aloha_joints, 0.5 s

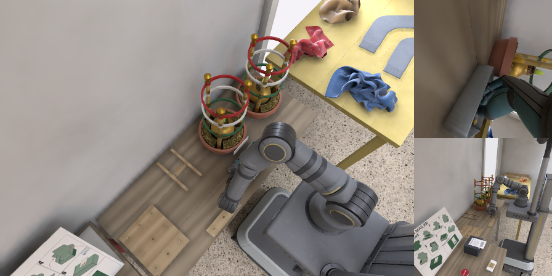R joints -3 64 31 114 -92 88 109, 361 15 21, -32 -72 -61, 91 -40 0, 8, tips 13 29 105, 21 51 106, 5 48 105. Torso joints 548. Base. Camera 255 350 1106, 27 -28 -92, -75 -66 -2
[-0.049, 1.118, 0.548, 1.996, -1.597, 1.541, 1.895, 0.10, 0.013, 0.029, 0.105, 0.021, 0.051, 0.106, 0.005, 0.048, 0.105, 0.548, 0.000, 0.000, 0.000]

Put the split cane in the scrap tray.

[-0.048, 1.118, 0.549, 1.998, -1.599, 1.538, 1.898, 0.14, 0.013, 0.027, 0.105, 0.020, 0.052, 0.106, 0.005, 0.049, 0.106, 0.548, 0.000, 0.000, 0.000]
